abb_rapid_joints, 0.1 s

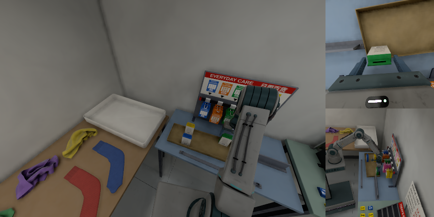R joints 14 48 -12 95 13 40 -17, 567 -202 102, -2 1 -100, 25 97 0, 80. Torso joints 559. Base. Camera 5 166 816, 72 14 -68, 20 -98 0
MoveAbsJ [13.5,48.1,-11.6,94.5,13.4,39.9,-17.4], vmax, fine, tool0;
g_MoveTo 79.6;
Set_torso [558.8];
Set_base [0.0,0.0,0.0];

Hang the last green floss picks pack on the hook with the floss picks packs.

MoveAbsJ [13.9,49.7,-11.2,94.5,13.7,38.3,-17.7], vmax, fine, tool0;
